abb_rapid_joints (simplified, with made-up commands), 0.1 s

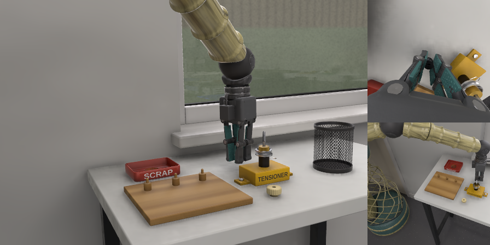R joints 115 39 17 59 -37 -59 -159, 880 -625 972, 0 -1 -100, -48 -88 1, 17. Torso joints 737. Base. Camera -9 -852 1222, 91 38 -18, 38 -92 -4
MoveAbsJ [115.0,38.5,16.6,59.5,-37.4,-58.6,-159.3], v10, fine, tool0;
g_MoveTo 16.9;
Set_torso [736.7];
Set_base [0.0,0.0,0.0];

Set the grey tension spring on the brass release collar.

MoveAbsJ [118.6,38.8,15.7,60.4,-37.7,-61.0,-159.2], v300, fine, tool0;
g_MoveTo 14.6;
Set_base [-0.1,0.0,0.0];
